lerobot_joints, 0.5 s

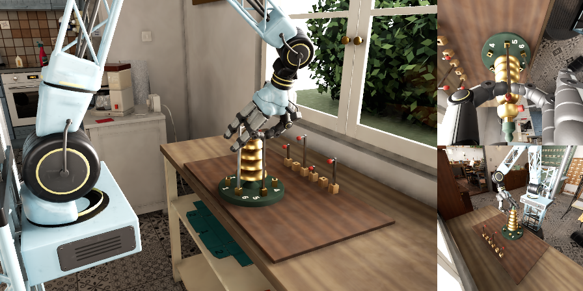R joints 1 16 -5 116 28 56 162, 599 59 219, -4 38 -93, -99 8 7, 1, tips 0 -15 157, 30 105 172, 0 9 159, -30 99 175. Torso joints 421. Base. Camera 41 -703 529, 45 83 -33, 88 -48 -2
{"j1.pos": 0.6, "j2.pos": 15.8, "j3.pos": -4.8, "j4.pos": 115.8, "j5.pos": 28.2, "j6.pos": 56.2, "j7.pos": 162.4, "grip.pos": 1, "thumb_x.pos": 0.0, "thumb_y.pos": -15.1, "thumb_z.pos": 157.0, "index_x.pos": 30.3, "index_y.pos": 104.6, "index_z.pos": 172.5, "middle_x.pos": 0.0, "middle_y.pos": 9.3, "middle_z.pos": 159.2, "ring_x.pos": -30.3, "ring_y.pos": 98.6, "ring_z.pos": 175.1, "t1.pos": 420.7, "forward.pos": 0.0, "left.pos": 0.0, "turn_left.pos": 0.0}

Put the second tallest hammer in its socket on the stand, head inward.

{"j1.pos": 0.7, "j2.pos": 16.6, "j3.pos": -4.7, "j4.pos": 116.4, "j5.pos": 28.7, "j6.pos": 55.0, "j7.pos": 161.6, "grip.pos": 0, "thumb_x.pos": 0.0, "thumb_y.pos": -7.5, "thumb_z.pos": 153.3, "index_x.pos": 30.3, "index_y.pos": 108.4, "index_z.pos": 169.8, "middle_x.pos": 0.0, "middle_y.pos": -3.6, "middle_z.pos": 152.2, "ring_x.pos": -30.3, "ring_y.pos": 98.3, "ring_z.pos": 175.3, "t1.pos": 420.7, "forward.pos": -0.1, "left.pos": 0.0, "turn_left.pos": 0.0}
